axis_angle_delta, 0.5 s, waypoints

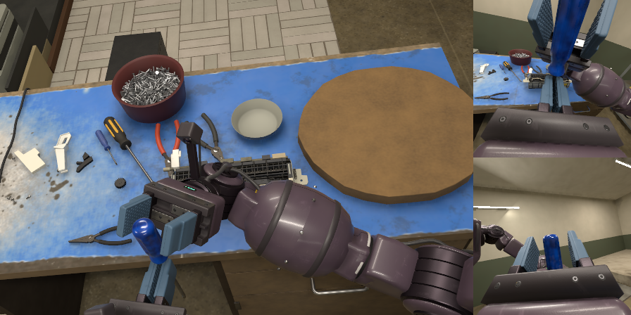R 618 22 324, -20 73 65, 96 28 -1, 52. L 609 37 234, 55 -84 -1, -84 -55 0, 5. Camera 329 103 801, 47 -37 -80, -73 -67 -11

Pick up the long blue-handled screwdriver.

right position: -0.1 1.1 0.7; rotation: -0.96 -0.16 -0.23 33.1
left position: 0.0 0.0 0.0; gripper: 0.0
